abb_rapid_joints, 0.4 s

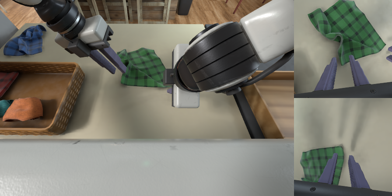R joints 136 19 -121 139 -99 62 28, 374 -82 824, 50 0 -87, -87 1 -50, 30. L joints 112 49 -102 118 104 -65 57, 426 102 846, 15 -35 -92, -21 -92 32, 34. Torso joints 193. Base. Head 0 60. Camera 137 0 1145, 50 0 -87, 0 -100 0
T_ROB_R: MoveAbsJ [136.3,18.5,-120.8,138.7,-98.9,61.7,28.5], vmax, fine, tool0;
T_ROB_R: g_MoveTo 29.9;
T_ROB_L: MoveAbsJ [111.9,48.9,-102.4,118.4,104.2,-64.6,56.9], vmax, fine, tool0;
T_ROB_L: g_MoveTo 33.8;
Set_torso [193.1];
Set_base [0.0,0.0,0.0];
Set_head [0.0,59.9];

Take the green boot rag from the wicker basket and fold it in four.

T_ROB_R: MoveAbsJ [138.1,23.3,-117.4,133.7,-85.0,62.7,14.2], vmax, fine, tool0;
T_ROB_R: g_MoveTo 36.0;
T_ROB_L: MoveAbsJ [113.9,45.5,-100.7,110.0,111.3,-72.4,38.4], vmax, fine, tool0;
Set_base [-0.1,0.0,0.0];
